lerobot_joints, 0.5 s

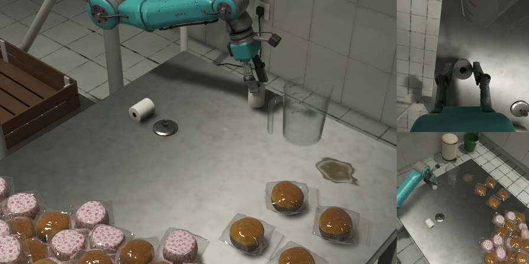R joints -13 29 82 0 -90 0, 1009 157 84, 37 8 -93, 22 -98 0, 44. Camera 1850 -1048 1093, -51 59 -63, 75 66 0
{"j1.pos": -12.5, "j2.pos": 29.4, "j3.pos": 82.5, "j4.pos": 0.1, "j5.pos": -89.5, "j6.pos": 0.0, "grip.pos": 46}

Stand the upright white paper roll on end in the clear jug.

{"j1.pos": -11.8, "j2.pos": 40.6, "j3.pos": 79.3, "j4.pos": -0.1, "j5.pos": -99.5, "j6.pos": 0.8, "grip.pos": 33}
